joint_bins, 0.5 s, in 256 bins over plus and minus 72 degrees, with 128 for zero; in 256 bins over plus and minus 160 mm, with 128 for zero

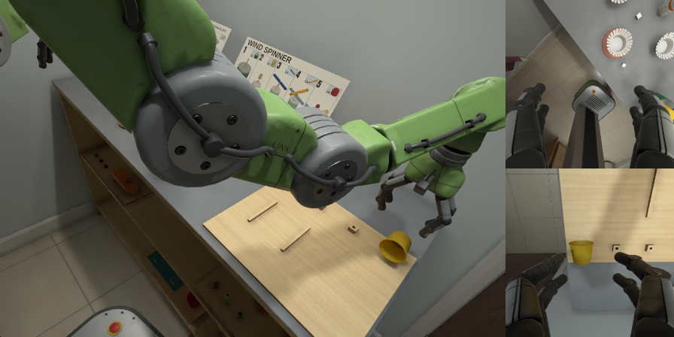R joints 30 29 20 55 133 131 21, 545 -466 145, 0 1 -100, 16 99 1, 74, tips 18 -45 146, 18 45 146, -18 45 146, -18 -45 147. L joints 34 -35 89 61 113 156 -151, 374 394 234, 0 0 -100, 64 -77 0, 126, tips 18 74 147, 18 -74 147, -18 -74 147, -18 74 147. Torso joints 806. Base. Camera -10 -399 568, 67 38 -63, 57 -81 12

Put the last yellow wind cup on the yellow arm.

130 137 118 120 137 113 136 150 128 128 128 128 128 128 128 128 128 128 128 128 128 128 128 128 128 128 128 255 128 128 128 128 128 128 128 128 128 128 128 128 128 128 128 128
